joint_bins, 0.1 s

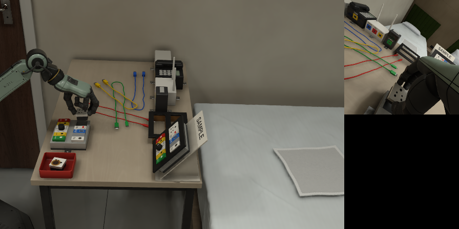R joints -54 -2 124 -13 -83 19, 379 369 94, 4 6 -100, 84 54 7, 39, tips 19 27 148, 31 85 150, 8 85 149, -14 52 67. Torso joints 618. Base. Camera 1308 -698 1013, -38 74 -55, 87 49 6

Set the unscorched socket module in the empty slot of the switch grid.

128 129 127 126 126 129 54 128 128 128 128 128 128 128 128 128 128 128 128 128 128 128 128
